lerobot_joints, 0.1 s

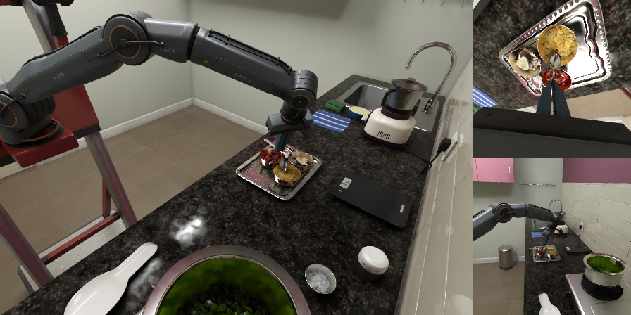R joints -34 56 52 25 75 -117, 631 524 96, -25 33 -91, -61 -79 -11, 6. Torso joints 612. Camera 933 -148 565, -47 66 -59, 78 62 6
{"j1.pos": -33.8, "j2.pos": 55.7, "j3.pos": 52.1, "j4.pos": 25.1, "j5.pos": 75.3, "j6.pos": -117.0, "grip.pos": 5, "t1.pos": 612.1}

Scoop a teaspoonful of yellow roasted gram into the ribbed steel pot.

{"j1.pos": -33.4, "j2.pos": 56.8, "j3.pos": 52.2, "j4.pos": 25.4, "j5.pos": 74.4, "j6.pos": -117.9, "grip.pos": 0, "t1.pos": 612.2}
